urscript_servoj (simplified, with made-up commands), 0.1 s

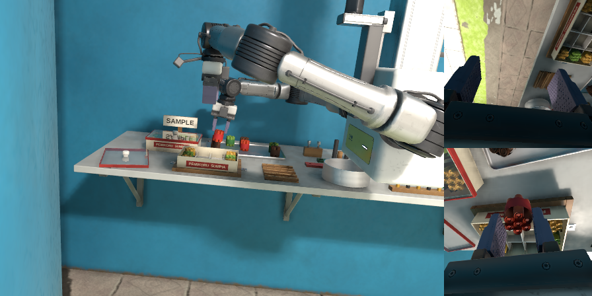R joints 82 74 -80 106 84 -86 122, 490 -442 124, 13 0 -99, -99 1 -13, 39. L joints 109 4 -89 77 108 -96 74, 513 -71 286, 0 0 -100, 0 -100 0, 94. Torso joints 278. Base. Camera 443 997 407, 2 -97 -24, -100 -4 8
right: servoj([1.4298, 1.2874, -1.4035, 1.8424, 1.4720, -1.5017, 2.1322])
right: rq_move(150)
left: servoj([1.8952, 0.0753, -1.5597, 1.3514, 1.8799, -1.6740, 1.2944])
left: rq_move(0)
set_torso([0.278])
set_base([0.000, 0.000, 0.0000])

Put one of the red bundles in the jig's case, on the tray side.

right: servoj([1.4604, 1.1887, -1.4395, 1.8537, 1.4240, -1.4699, 2.2455])
right: rq_move(156)
left: servoj([1.8946, 0.0758, -1.5599, 1.3522, 1.8795, -1.6732, 1.2945])
